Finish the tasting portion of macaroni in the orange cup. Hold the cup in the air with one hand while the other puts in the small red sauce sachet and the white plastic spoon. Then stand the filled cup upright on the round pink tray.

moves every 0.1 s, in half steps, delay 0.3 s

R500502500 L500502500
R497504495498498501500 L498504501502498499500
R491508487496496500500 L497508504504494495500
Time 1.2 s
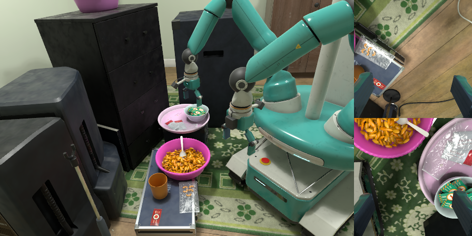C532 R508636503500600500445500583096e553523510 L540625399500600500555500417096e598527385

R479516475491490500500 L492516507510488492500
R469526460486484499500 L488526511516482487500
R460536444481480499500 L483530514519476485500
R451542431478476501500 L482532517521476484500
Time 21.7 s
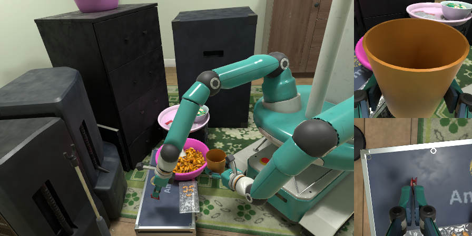C532 R462687408465593504512500599002e522588445 L525673426454525585588500548071e576593362

hold
hold
hold
hold
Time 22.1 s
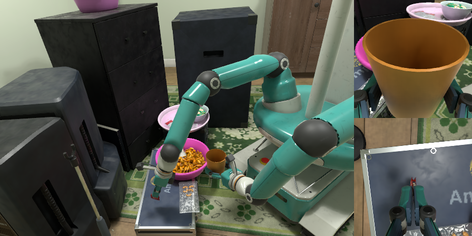C532 R462687408465593504511500599002e522588445 L525673426454525585588500548071e576593362

hold
hold
hold
hold
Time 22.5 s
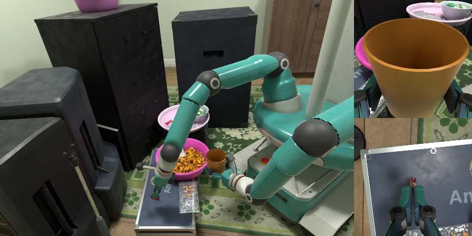C532 R462687408465593504511500599002e522588445 L525673426454525585588500548071e576593362

hold
hold
hold
hold
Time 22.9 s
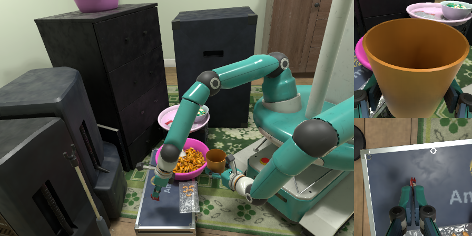C532 R462687408465593504512500599002e522588445 L525673426454525585588500548071e576593362

hold
hold
hold
hold
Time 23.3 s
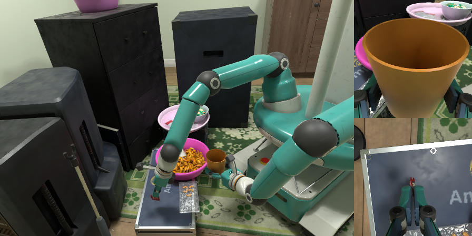C532 R462687408465593504512500599002e522588445 L525673426454525585588500548071e576593362

hold
hold
hold
hold
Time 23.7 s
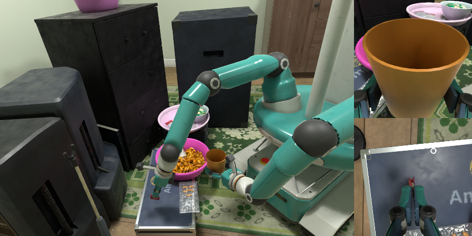C532 R462687408465593504512500599002e522588445 L525673426454525585588500548071e576593362

hold
hold
hold
hold
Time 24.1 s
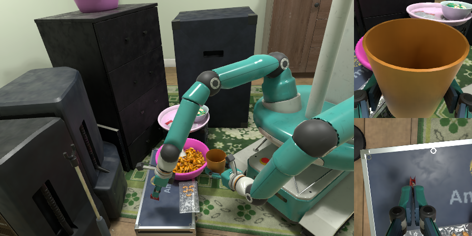C532 R462687408465593504512500599002e522588445 L525673426454525585588500548071e576593362

hold
hold
hold
hold
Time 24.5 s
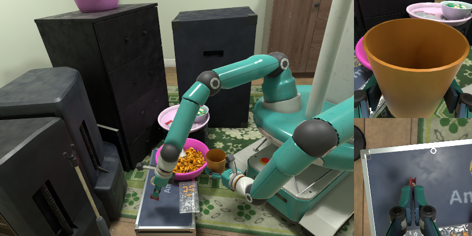C532 R462687408465593504512500599002e522588445 L525673426454525585588500548071e576593362

hold
hold
hold
hold
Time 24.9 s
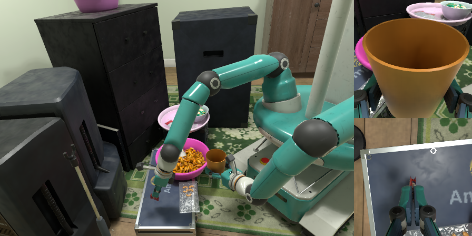C532 R462687408465593504512500599002e522588445 L525673426454525585588500548071e576593362

hold
hold
hold
hold
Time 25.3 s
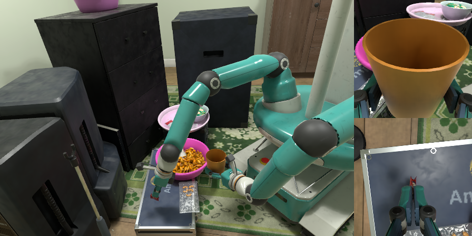C532 R462687408465593504512500599002e522588445 L525673426454525585588500548071e576593362

hold
hold
hold
hold
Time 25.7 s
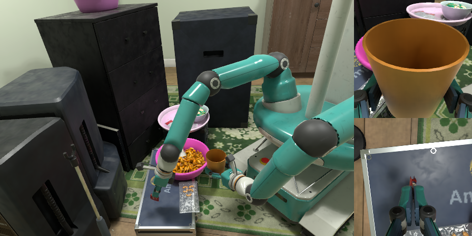C532 R462687408465593504512500599002e522588445 L525673426454525585588500548071e576593362

hold
hold
hold
hold
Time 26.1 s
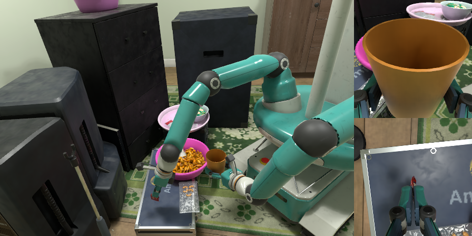C532 R462687408465593504512500599002e522588445 L525673426454525585588500548071e576593362

R512492500499496498500
R525482500501492497500
R546466500500488496500
R565456503501484493500
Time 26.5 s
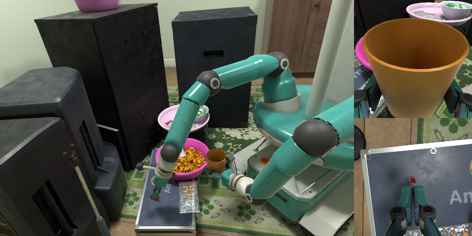C532 R463687408465594504511500599002e521586445 L525673426454525585588500548071e576593362

R577442508501480490500
R583434514503478489500
R580424522503478489500
R575420529503480489500
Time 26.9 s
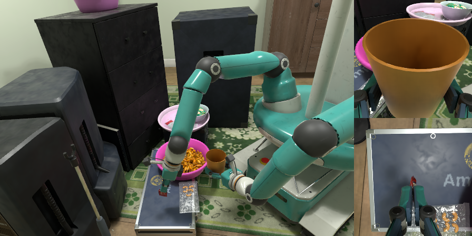C532 R475677409469595501499499600002e523570448 L525673426454524585588500548071e576593362

R574420535502480487500
R573422538503480489500
R576424543503480489500
R579430544503480489500
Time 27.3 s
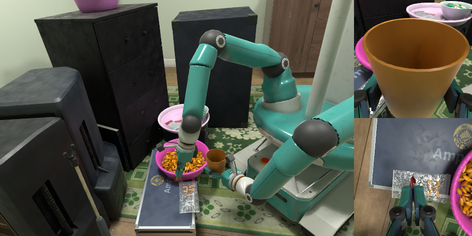C532 R491660414476597498483498599002e528549456 L525673426454524585588500548071e576593362

R583442539503482489500
R587454530503482489500
R584476516502482492500
R573502504502484492500
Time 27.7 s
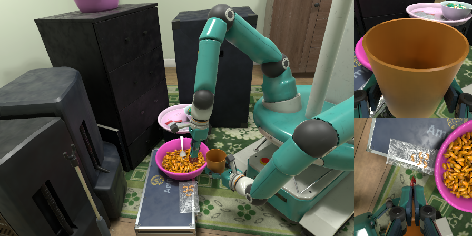C532 R508645423483598497470498595002e538533465 L525673426454524585588500548071e576593362

R551532497502490495500
R529552495501494497500
R514564497501498497500
R504566500
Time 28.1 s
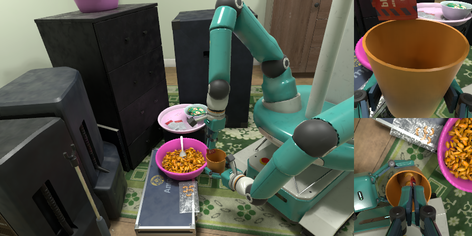C532 R523645424488599497459498591002e542528466 L525673426454525585588500548071e576593362

R500556500
R500544500
R500530500
R503518501500500500515
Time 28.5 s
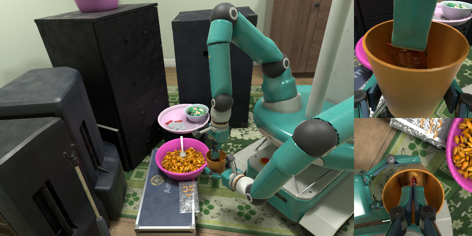C532 R525658424489599497458498591002e536537460 L525673426454525585588500548071e576593362

R502508499
hold
hold
hold
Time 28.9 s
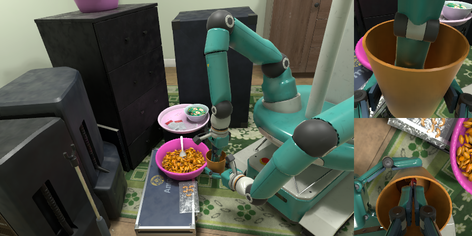C532 R525662424489599497459498591007e534540458 L525673426454525585588500548071e576593362

hold
hold
hold
R501490502
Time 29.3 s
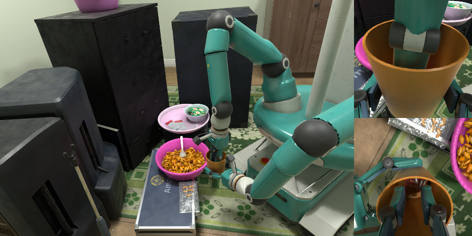C532 R525662424489599497459498591021e534540458 L525673426454525585588500548071e576593362

R501476502
R501456502
R499442503500498500500
R496438514500494500500
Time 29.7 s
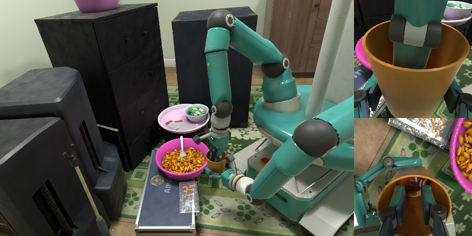C532 R525659424489599497459498591021e535538459 L525673426454525585588500548071e576593362

R493448529503490501513
R488470552504480500500
R482492571506472499500
R481512586508466498500
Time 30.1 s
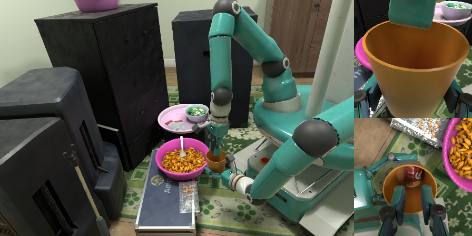C532 R524647427489599497455498589021e541529466 L525673426454525585588500548071e576593362

R485520593510464497500
R491524596507462496500
R495522594507462496500
R490526585507462496500
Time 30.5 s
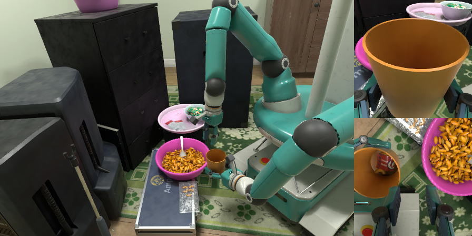C532 R520648444491600500435494576034e540528478 L525673426454525585588500548071e576593362

R479532578507462496500
R460542568509462495500
R443550558509462495500
R431558554507462496500
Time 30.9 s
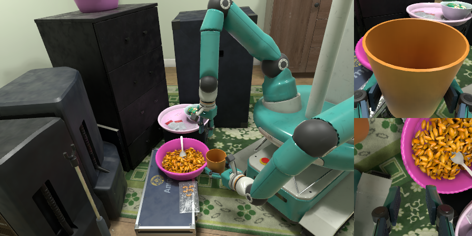C532 R518653463494600502416494554034e537531489 L525673426454525585588500548071e576593362

R426562556507462496500
R429564562507462496500
R436566562506464494500
R447562561504466495500
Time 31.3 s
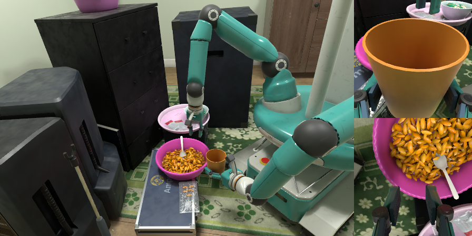C532 R504665475497600505404496529034e528542495 L525673426454525585588500548071e576593362

R456554556503470496500
R470538541504480498500
R482526526502488499500
R491512512502492499500
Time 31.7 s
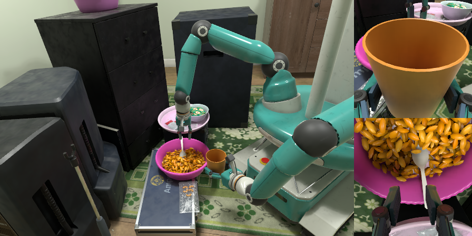C532 R492678489500600508400499504034e521556500 L525673426454525585588500548071e576593362

R496504505
hold
hold
R500520500
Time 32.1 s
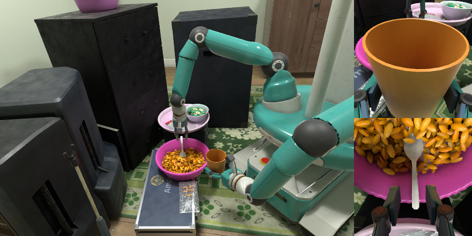C532 R490681492500600509400501498034e520560502 L525673426454525585588500548071e576593362

R498538501
R499550503
R497548504
R499540503
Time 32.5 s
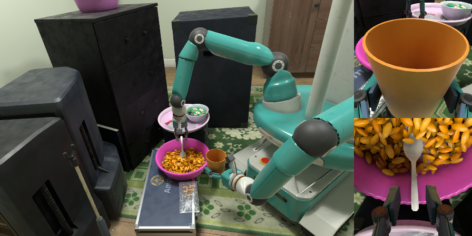C532 R490685492500600509400501498034e518563501 L525673426454525585588500548071e576593362

R499526503
hold
R500504500
R502502499500500500474
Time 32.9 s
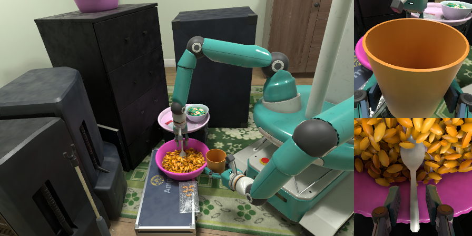C532 R490693493500600509400501498034e516570502 L525673426454525585588500548071e576593362

hold
hold
hold
hold
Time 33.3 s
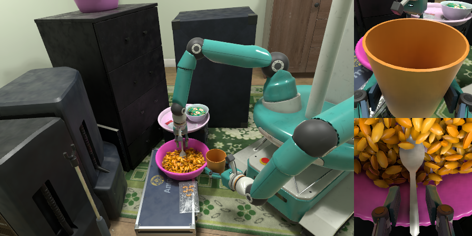C532 R490693493500600509400500498029e516570502 L525673426454525585588500548071e576593362

hold
hold
R500500500498500501497
hold
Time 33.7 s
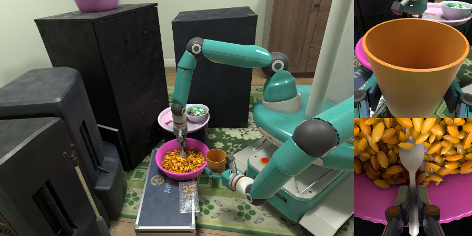C532 R490693493500600509400500498009e516570502 L525673426454525585588500548071e576593362

hold
hold
hold
hold
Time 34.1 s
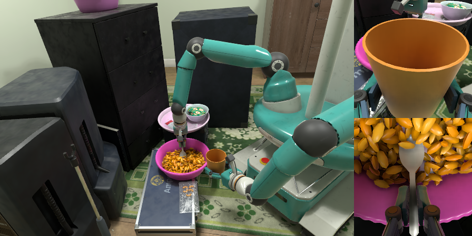C532 R490693493500600508400500498009e516570502 L525673426454525585588500548071e576593362

hold
hold
hold
hold
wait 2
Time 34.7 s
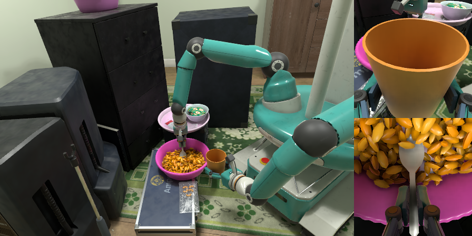C532 R490693493500600508400500498009e516570502 L525673426454525585588500548071e576593362

hold
hold
hold
hold
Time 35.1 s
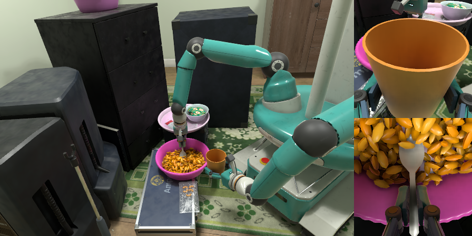C532 R490693493500600508400500498009e516570502 L525673426454525585588500548071e576593362

hold
hold
hold
hold
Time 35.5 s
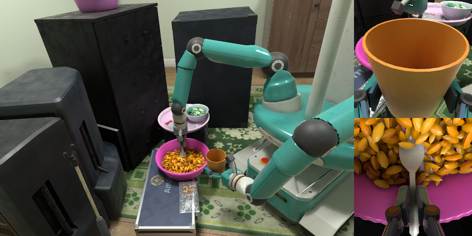C532 R490693493500600508400500498009e516570502 L525673426454525585588500548071e576593362

hold
hold
hold
hold
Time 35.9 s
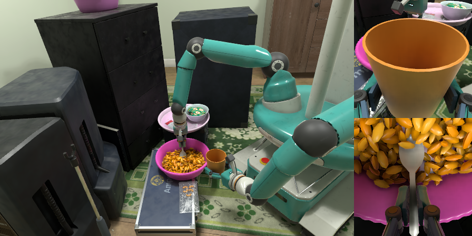C532 R490693493500600508400500498009e516570502 L525673426454525585588500548071e576593362

hold
hold
hold
hold
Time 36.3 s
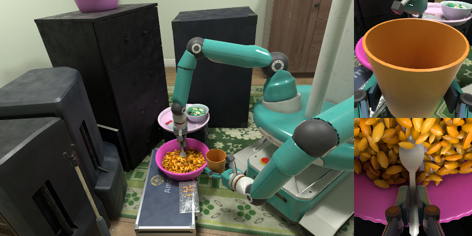C532 R490693493500600508400500498009e516570502 L525673426454525585588500548071e576593362

hold
hold
hold
hold
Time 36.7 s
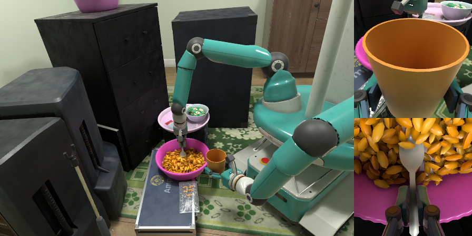C532 R490693493500600508400500498009e516570502 L525673426454525585588500548071e576593362

hold
hold
hold
hold
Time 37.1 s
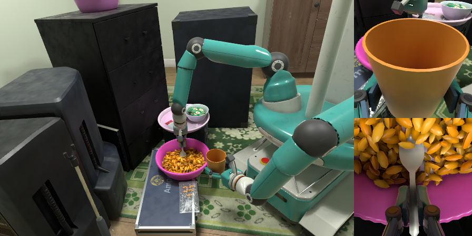C532 R490693493500600508400500498009e516570502 L525673426454525585588500548071e576593362

hold
hold
hold
hold
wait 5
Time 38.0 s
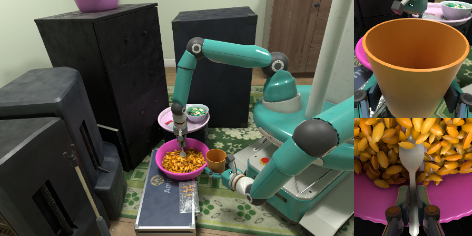C532 R490693493500600508400500498009e516570502 L525673426454525585588500548071e576593362

hold
hold
hold
hold
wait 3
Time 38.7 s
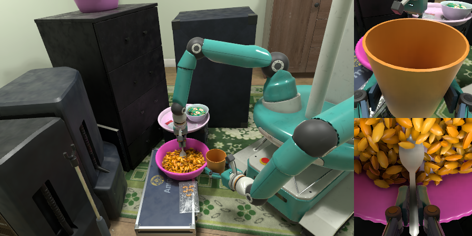C532 R490693493500600508400500498009e516570502 L525673426454525585588500548071e576593362

hold
hold
hold
hold
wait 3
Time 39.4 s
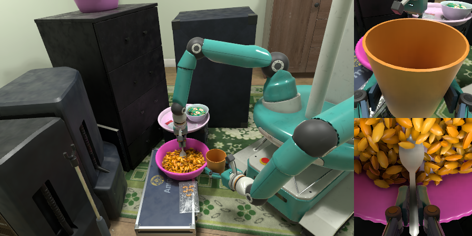C532 R490693493500600508400500498009e516570502 L525673426454525585588500548071e576593362

hold
hold
hold
hold
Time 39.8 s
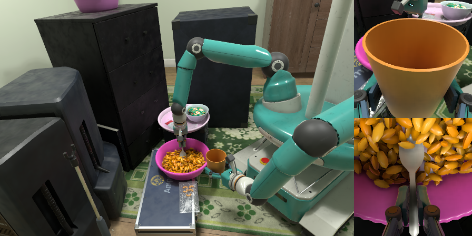C532 R490693493500600508400500498009e516570502 L525673426454525585588500548071e576593362

hold
hold
hold
hold
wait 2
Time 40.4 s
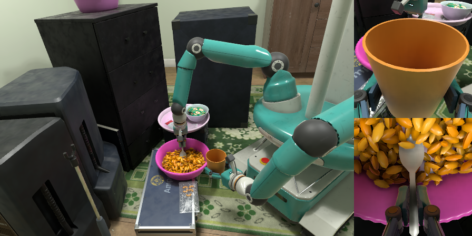C532 R490693493500600508400500498009e516570502 L525673426454525585588500548071e576593362

hold
R500490500
R500476500
R498456501
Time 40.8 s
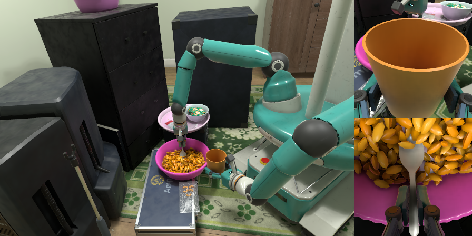C532 R490693493500600508400500498009e516570502 L525673426454525585588500548071e576593362

R498438501502502499500
R498426501502506499500
R499422503502512499500
R497426504504522498500
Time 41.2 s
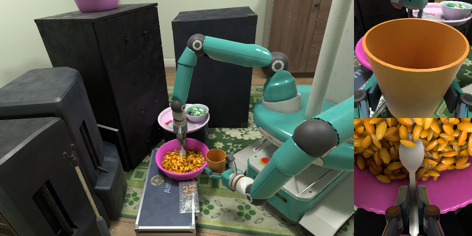C532 R489686493500600509400500498009e519562502 L525673426454525585588500548071e576593362

R496432502504530498500
R496438500504534498500
R499438498503538496500
R503436494502538495500
